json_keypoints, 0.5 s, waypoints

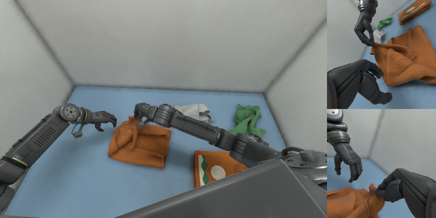R 506 -7 927, 14 42 -90, 96 17 23, 0, tips 12 36 105, 17 39 104, 2 43 107, -11 38 102, -24 40 92. L 519 136 880, 0 -1 -100, -20 98 -1, 45, tips 12 -10 104, 17 -68 105, 4 -69 106, -11 -68 102, -23 -71 91. Base. Head -17 54. Camera 124 -21 1499, 55 -17 -81, -29 -96 0
{"right": {"points": [489.0, -57.7, 1034.8, 496.8, -9.0, 925.0, 515.9, -5.6, 929.7], "thumb": [11.5, 36.0, 104.5], "index": [17.5, 39.1, 104.4], "middle": [2.5, 43.4, 107.4], "ring": [-10.8, 37.8, 102.2], "little": [-23.6, 39.8, 92.2]}, "left": {"points": [519.0, 136.4, 1000.0, 512.6, 167.6, 879.8, 525.4, 103.7, 880.2], "thumb": [12.4, -10.5, 103.9], "index": [17.3, -67.8, 105.1], "middle": [3.7, -68.6, 105.7], "ring": [-10.7, -68.3, 102.3], "little": [-23.2, -70.6, 91.4]}, "base": [0.0, 0.0, 0.000], "head": [-0.299, 0.949]}

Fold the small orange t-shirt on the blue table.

{"right": {"points": [488.8, -57.2, 1035.1, 496.6, -8.7, 925.1, 515.7, -5.3, 929.8], "thumb": [18.0, 69.7, 84.1], "index": [15.7, 22.8, 95.3], "middle": [4.6, 28.6, 99.1], "ring": [-10.8, 37.7, 102.2], "little": [-23.5, 39.8, 92.2]}, "left": {"points": [522.9, 133.5, 997.6, 518.2, 165.5, 877.6, 527.2, 101.1, 877.6], "thumb": [12.2, -10.3, 104.0], "index": [17.8, -68.3, 105.1], "middle": [3.7, -68.5, 105.7], "ring": [-10.7, -68.1, 102.4], "little": [-23.4, -70.2, 91.6]}, "base": [-0.1, 0.1, 0.000], "head": [-0.298, 0.949]}
